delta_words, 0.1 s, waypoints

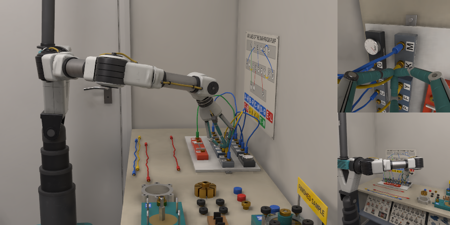R 224 497 1694, 42 87 26, -85 27 45, 0, tips 0 -5 200, 5 3 198, -7 5 200. Base. Camera 583, 0 21 98, 100 0 0

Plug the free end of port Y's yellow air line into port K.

R down 6 near 2 tipnear 3 cw 1 tipleft 6 close 1t500507497i494497498m511493495 B500500500
